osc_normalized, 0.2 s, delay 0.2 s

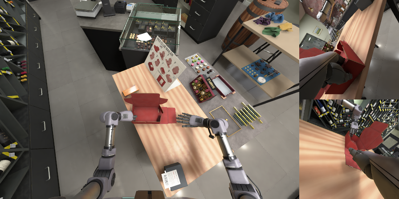R 359 -306 926, 4 11 -99, 34 93 12, 29, tips 56 104 74, 30 143 97, 5 153 102, -20 145 97, -44 122 86. L 423 155 919, 35 -8 -93, 6 100 -6, 4, tips 15 -52 122, 23 -72 125, 5 -71 124, -12 -43 55, -28 -40 51. Base. Head 0 66. Camera 220 0 1729, 41 0 -91, 0 -100 0

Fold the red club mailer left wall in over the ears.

[0.000, 0.000, 0.000, 0.000, 0.000, 0.000, 0.38, 0.000, 0.000, 0.000, 0.000, 0.000, 0.000, 0.000, 0.000, 0.000, 0.000, 0.000, 0.000, 0.000, 0.000, 0.000, 0.000, -0.001, -0.021, 0.000, 0.000, 0.000, 1.00, 0.000, 0.000, 0.000, 0.000, 0.000, 0.000, 0.000, 0.000, 0.000, 0.000, 0.000, 0.000, 0.000, 0.000, 0.000, 0.000, 0.000, 0.000, 0.000, 0.000]
